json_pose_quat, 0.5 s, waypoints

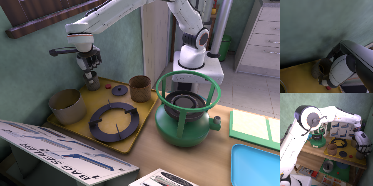R 408 -533 81, 0 0 -100, -87 -50 0, 44, tips 22 22 177, 21 112 178, 9 62 105, -14 57 94, -30 56 84. Base. Camera 1012 -121 527, -73 -19 -65, -19 98 -6
{"arm": {"position": [0.408, -0.533, 0.081], "rotation": [0.002, 0.865, -0.501, 0.001], "gripper": 0.044, "thumb": [0.022, 0.022, 0.177], "index": [0.021, 0.112, 0.178], "middle": [0.009, 0.062, 0.105], "ring": [-0.014, 0.057, 0.094], "little": [-0.030, 0.056, 0.084]}, "base": [0.000, 0.000, 0.000]}

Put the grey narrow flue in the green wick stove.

{"arm": {"position": [0.414, -0.518, 0.129], "rotation": [0.001, 0.874, -0.486, 0.000], "gripper": 0.027, "thumb": [0.022, 0.039, 0.175], "index": [0.023, 0.094, 0.176], "middle": [0.009, 0.062, 0.097], "ring": [-0.014, 0.058, 0.085], "little": [-0.029, 0.057, 0.078]}}
